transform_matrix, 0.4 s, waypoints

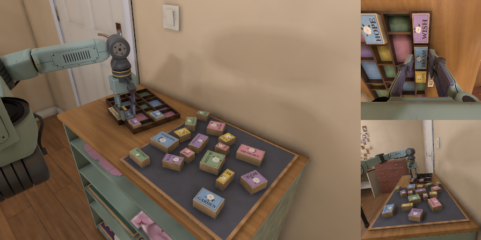R 675 128 43, 0 0 -100, -90 44 0, 34. Base. Camera 107 -429 494, 73 42 -53, 50 -87 0
matrix: -0.442 -0.897 0.001 0.675 -0.897 0.442 -0.001 0.128 0.000 -0.002 -1.000 0.043; gripper: 0.034
base: 0.000 0.000 0.000

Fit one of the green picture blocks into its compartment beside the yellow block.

matrix: -0.438 -0.899 0.001 0.675 -0.899 0.438 -0.001 0.128 0.000 -0.002 -1.000 0.048; gripper: 0.044
